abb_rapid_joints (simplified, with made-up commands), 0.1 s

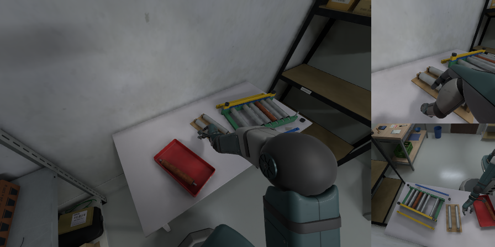R joints -55 37 111 -20 50, 393 537 89, -16 58 -80, 95 30 3, 25, tips 15 19 124, 15 75 125, 7 44 74. Torso joints 543. Base. Head 48 49. Camera -8 231 742, 44 49 -75, 74 -67 0
MoveAbsJ [-55.0,37.2,110.9,-19.8,50.0], v10, fine, tool0;
g_MoveTo 25.1;
Set_thumb [14.8,19.2,124.2];
Set_index [14.6,75.0,125.3];
Set_middle [6.6,43.7,74.0];
Set_torso [543.0];
Set_base [0.0,0.0,0.0];
Set_head [47.9,48.9];

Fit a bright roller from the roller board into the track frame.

MoveAbsJ [-52.1,40.5,103.8,-17.9,46.5], v300, fine, tool0;
g_MoveTo 25.3;
Set_thumb [14.8,19.0,124.2];
Set_middle [6.6,43.8,74.0];
